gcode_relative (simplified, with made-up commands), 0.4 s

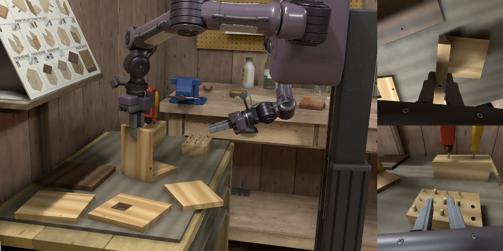R 309 -288 95, 94 10 -31, 11 -99 0, 22. L 539 34 163, 0 0 -100, -56 -83 0, 16. Base. Camera 293 1543 595, 6 -96 -26, -100 -6 2

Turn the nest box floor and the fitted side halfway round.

T2 G91 G1 X-6.3 Y2.2 Z0.4 A0.1 B-0.1 C5.4 S0.0
